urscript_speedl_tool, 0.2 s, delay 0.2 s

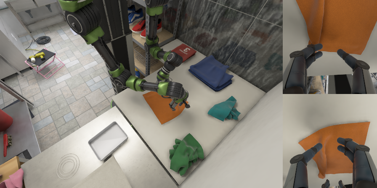R 220 776 437, 0 100 0, -89 0 -46, 38, tips 0 -28 146, 12 27 147, -12 27 147. L 130 777 607, 0 100 0, -89 0 -46, 37, tips 0 28 146, 12 -27 147, -12 -27 147. Base. Camera 1710, -2 82 57, 100 2 0

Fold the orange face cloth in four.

speedl(in_tool([0.000, 0.001, 0.023, 0.00, 0.00, 0.00]), a=5) # right
rq_move(178) # right
set_thumb([0.000, 0.000, 0.000]) # right
set_index([0.000, 0.000, 0.000]) # right
set_middle([0.000, 0.000, 0.000]) # right
speedl(in_tool([-0.001, 0.001, 0.019, 0.00, 0.00, 0.00]), a=5) # left
rq_move(179) # left
set_thumb([0.000, 0.000, 0.000]) # left
set_index([0.000, 0.000, 0.000]) # left
set_middle([0.000, 0.000, 0.000]) # left
set_base([0.000, 0.000, 0.00])
